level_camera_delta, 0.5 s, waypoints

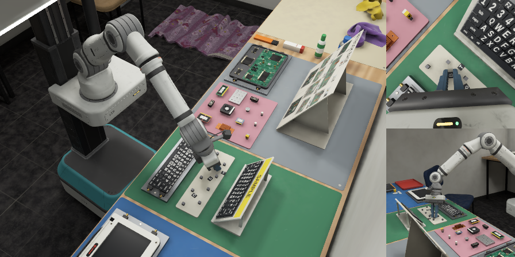R 76 1064 788, 36 93 11, 30 0 -95, 12. Camera 1085, 0 74 67, 100 1 0

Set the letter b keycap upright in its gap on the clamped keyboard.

R499485500500501500497
